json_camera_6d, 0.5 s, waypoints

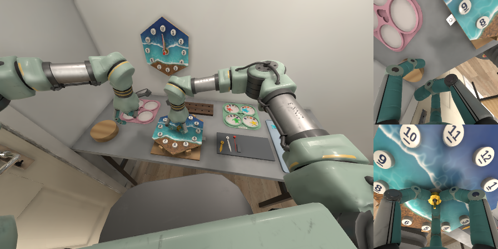R -38 24 640, 0 66 76, 100 -6 5, 18, tips 0 -18 132, 14 8 132, -14 8 132. L -248 -25 559, -18 58 79, 91 40 -9, 46, tips 0 -28 102, 28 -16 147, -28 -16 147. Base. Camera 559, 0 -65 -76
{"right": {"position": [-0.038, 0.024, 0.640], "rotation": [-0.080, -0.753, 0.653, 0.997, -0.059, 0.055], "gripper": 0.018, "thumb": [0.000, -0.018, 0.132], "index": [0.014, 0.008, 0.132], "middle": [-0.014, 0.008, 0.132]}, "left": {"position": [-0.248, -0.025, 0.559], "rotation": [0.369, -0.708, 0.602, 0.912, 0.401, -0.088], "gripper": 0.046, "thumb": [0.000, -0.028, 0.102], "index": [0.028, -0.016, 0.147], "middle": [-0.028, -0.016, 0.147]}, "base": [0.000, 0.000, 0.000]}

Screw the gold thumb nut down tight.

{"right": {"position": [-0.039, 0.024, 0.639], "rotation": [0.964, -0.203, 0.172, 0.267, 0.729, -0.631], "gripper": 0.003, "thumb": [0.000, -0.013, 0.129], "index": [0.007, 0.004, 0.128], "middle": [-0.007, 0.002, 0.127]}, "left": {"position": [-0.248, -0.025, 0.559], "rotation": [0.369, -0.708, 0.602, 0.912, 0.401, -0.088], "gripper": 0.046, "thumb": [0.000, -0.028, 0.102], "index": [0.027, -0.016, 0.147], "middle": [-0.028, -0.017, 0.147]}, "base": [0.000, 0.000, 0.000]}
